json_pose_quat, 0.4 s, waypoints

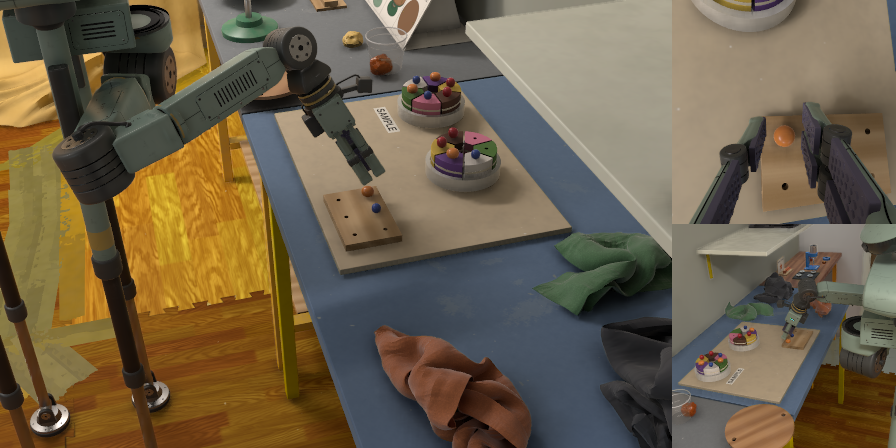R 577 -270 79, 46 -20 -87, -4 -98 20, 30. Base. Camera 229 -1541 911, 18 79 -59, 97 -24 -3
{"arm": {"position": [0.577, -0.270, 0.079], "rotation": [0.105, 0.966, 0.003, 0.236], "gripper": 0.030}, "base": [0.000, 0.000, 0.000]}

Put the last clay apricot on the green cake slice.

{"arm": {"position": [0.575, -0.277, 0.049], "rotation": [0.101, 0.967, 0.001, 0.235]}}
